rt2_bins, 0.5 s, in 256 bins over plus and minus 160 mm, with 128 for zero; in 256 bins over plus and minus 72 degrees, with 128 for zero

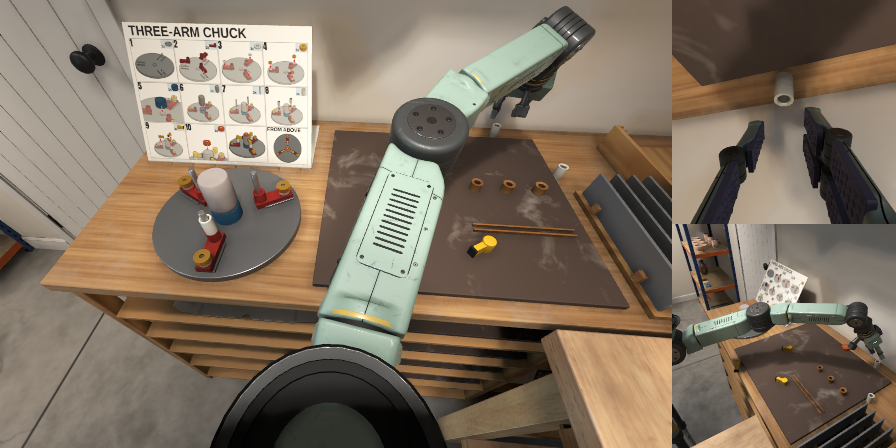R 899 -479 950, 52 -22 -82, 40 92 0, 36. Camera 232 -5 1337, 63 -4 -78, -6 -100 0

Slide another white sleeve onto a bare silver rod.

0 129 125 122 128 128 127 179
